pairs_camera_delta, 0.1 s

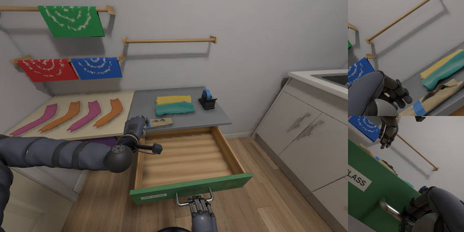R 69 345 446, -10 2 99, -9 -100 2, 2, tips 15 47 123, 21 65 128, 3 62 130, -13 67 125, -29 63 111. L -129 57 532, 6 22 97, 6 97 -22, 24, tips 15 -27 125, 21 -66 125, 4 -66 125, -12 -66 122, -27 -68 109. Base. Head 0 39. Camera 1256, 0 -77 -63

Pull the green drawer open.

R: position x=+0 y=+3 z=-9 rotation rx=+0.4 ry=-0.1 rz=+0.8 grip=-1 thumb thumb_x=+2 thumb_y=+17 thumb_z=-8 index index_x=-1 index_y=-20 index_z=-7 middle middle_x=+1 middle_y=-15 middle_z=-7 ring ring_x=+1 ring_y=-11 ring_z=-4 little little_x=+1 little_y=-8 little_z=-2 | L: position x=+1 y=+1 z=-5 rotation rx=+0.3 ry=+0.0 rz=+0.0 thumb thumb_x=+0 thumb_y=+1 thumb_z=+0 index index_x=+0 index_y=+0 index_z=+0 middle middle_x=+0 middle_y=+0 middle_z=+0 little little_x=+0 little_y=+0 little_z=+0 | base forward=+0 left=+0 turn_left=+0.0
